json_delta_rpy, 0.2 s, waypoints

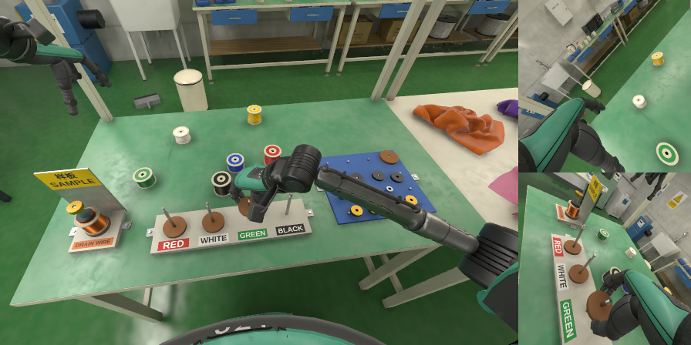R 385 -30 89, -1 0 -100, 70 71 0, 52, tips 15 13 124, 24 79 126, 6 81 125, -10 43 56, -22 42 51. L 624 322 268, 0 -1 -100, -96 29 -1, 96, tips 15 12 123, 24 -105 124, 6 -106 125, -10 -40 66, -21 -39 60. Base. Head -8 49. Camera 95 -10 569, 62 -9 -78, -13 -99 1

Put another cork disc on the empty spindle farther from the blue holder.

{"right": {"position": {"x": -0.1, "y": 0.6, "z": -36.3}, "rotation": {"roll": -1.4, "pitch": 1.2, "yaw": 0.0}, "grip": 0.39, "thumb": {"thumb_x": 2.2, "thumb_y": 14.2, "thumb_z": -1.3}, "index": {"index_x": -0.9, "index_y": -12.4, "index_z": -1.3}, "middle": {"middle_x": 0.1, "middle_y": -1.4, "middle_z": -0.1}, "ring": {"ring_x": -0.1, "ring_y": 0.2, "ring_z": -0.1}, "little": {"little_x": 0.3, "little_y": 0.0, "little_z": 0.0}}, "left": {"position": {"x": 0.1, "y": -0.1, "z": 0.0}, "thumb": {"thumb_x": 0.0, "thumb_y": -0.3, "thumb_z": 0.1}, "index": {"index_x": -0.8, "index_y": -0.3, "index_z": -0.1}, "ring": {"ring_x": -0.1, "ring_y": 0.0, "ring_z": -0.1}, "little": {"little_x": 0.2, "little_y": -0.1, "little_z": 0.0}}, "base": {"forward": -0.1, "left": -0.2, "turn_left": 0.0}, "head": {"pan": -0.1, "tilt": -0.1}}
